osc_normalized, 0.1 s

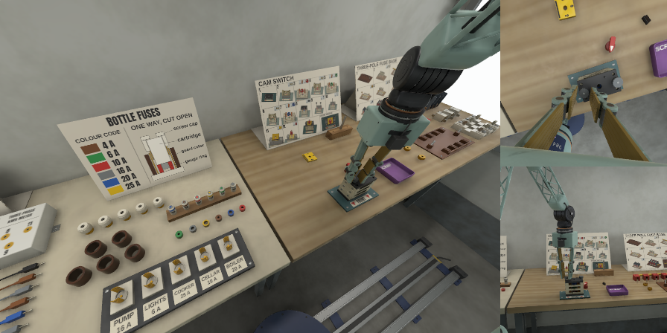R 569 36 127, 0 0 -100, 34 -94 0, 31. Base. Camera 55 238 602, 65 24 -72, 35 -94 0

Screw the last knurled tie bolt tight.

[0.001, -0.003, 0.003, -0.001, -0.001, 0.243, 0.64, 0.000, 0.000, 0.000]
